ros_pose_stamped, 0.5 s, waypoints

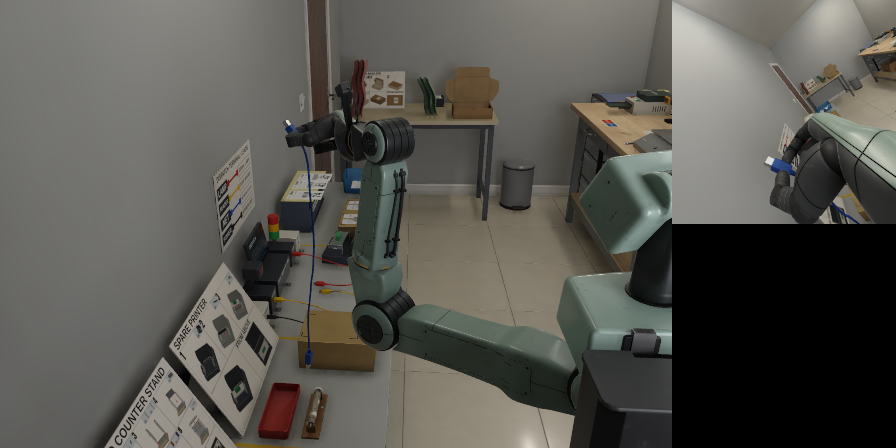R 465 533 753, 22 94 -26, 97 -23 0, 4, tips 23 39 128, 24 69 131, 8 54 75, -14 52 67. Base. Camera -644 317 1059, 91 11 -40, 11 -99 -3
pose: {position: {x: 0.4654, y: 0.5329, z: 0.7531}, orientation: {x: -0.621, y: -0.492, z: -0.477, w: 0.381}}
gripper: {position: 0.0037}
thumb: {thumb_x: 0.0228, thumb_y: 0.0386, thumb_z: 0.1284}
index: {index_x: 0.0244, index_y: 0.0686, index_z: 0.1307}
middle: {middle_x: 0.0083, middle_y: 0.0542, middle_z: 0.0752}
ring: {ring_x: -0.0136, ring_y: 0.0521, ring_z: 0.0670}
base: {forward: 0.0000, left: 0.0000, turn_left: 0.000}

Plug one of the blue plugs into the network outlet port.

pose: {position: {x: 0.4654, y: 0.5329, z: 0.7532}, orientation: {x: -0.622, y: -0.491, z: -0.476, w: 0.381}}
gripper: {position: 0.0005}
thumb: {thumb_x: 0.0244, thumb_y: 0.0479, thumb_z: 0.1246}
index: {index_x: 0.0263, index_y: 0.0589, index_z: 0.1251}
middle: {middle_x: 0.0083, middle_y: 0.0542, middle_z: 0.0754}
ring: {ring_x: -0.0136, ring_y: 0.0521, ring_z: 0.0671}
base: {forward: -0.0003, left: 0.0000, turn_left: 0.000}
